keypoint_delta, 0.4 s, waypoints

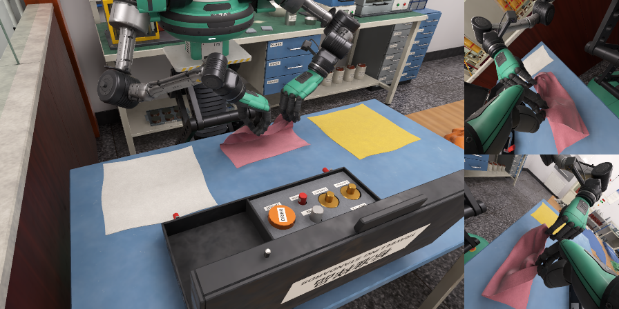R 59 451 709, 4 100 1, 90 -5 42, 0, tips 15 49 120, 23 58 126, 5 50 123, -12 51 122, -27 53 109. L 176 444 771, -1 100 -2, 90 2 43, 0, tips 15 -50 120, 26 -56 126, 4 -57 125, -12 -50 121, -28 -52 109. Base. Camera 546, 0 61 79, 100 -1 0

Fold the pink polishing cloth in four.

R486485530500501501500501502t503519489i497481491m500498499r500500500l500500500 L487487527499501500499501500t504481490i494518492m501509496r500500500l500500500 B500500500
